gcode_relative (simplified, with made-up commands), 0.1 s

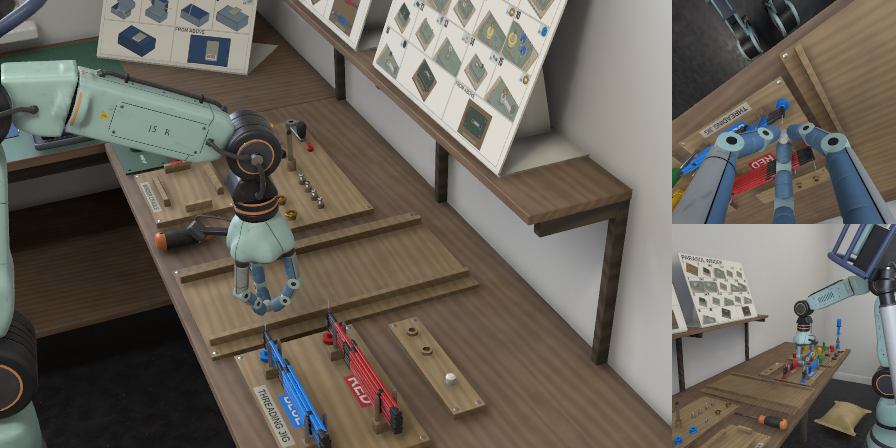R 367 -32 106, 1 -2 -100, 88 48 0, 9, tips 0 -13 147, 11 6 147, -11 6 146. Base. Camera 73 -1149 952, 29 80 -53, 93 -36 -4

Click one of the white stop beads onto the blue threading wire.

G91 G1 X-0.1 Y0.3 Z-1.3 A0.0 B0.0 C0.0 S0.0
